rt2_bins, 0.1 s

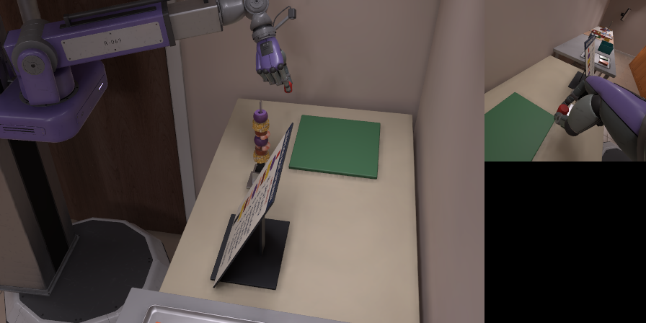R 709 78 233, 40 3 -92, 6 -100 -1, 0, tips 19 34 121, 16 63 122, 7 33 70, -8 29 64, -17 31 57. Base. Camera 804 -1246 1030, -13 77 -63, 99 15 -3

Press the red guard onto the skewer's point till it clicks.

0 123 113 139 129 128 121 255 128 128 129 128 127 127 128 128 128 128 128 128 128 128 128 128 128 128
